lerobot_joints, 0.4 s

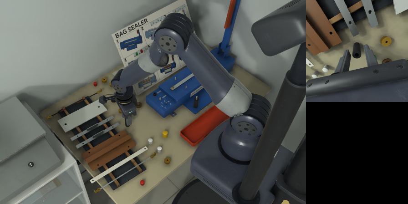R joints -19 54 87 0 40 -51, 501 149 45, 0 0 -100, 94 -35 0, 35. Torso joints 532. Base. Camera -176 714 1185, 44 -47 -76, -73 -68 0
{"j1.pos": -18.6, "j2.pos": 53.6, "j3.pos": 87.0, "j4.pos": 0.2, "j5.pos": 39.5, "j6.pos": -51.0, "grip.pos": 32, "t1.pos": 532.1, "forward.pos": 0.0, "left.pos": 0.0, "turn_left.pos": 0.0}

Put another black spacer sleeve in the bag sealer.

{"j1.pos": -18.5, "j2.pos": 53.5, "j3.pos": 87.3, "j4.pos": 0.4, "j5.pos": 39.0, "j6.pos": -51.3, "grip.pos": 0, "t1.pos": 532.1, "forward.pos": 0.0, "left.pos": 0.0, "turn_left.pos": 0.0}
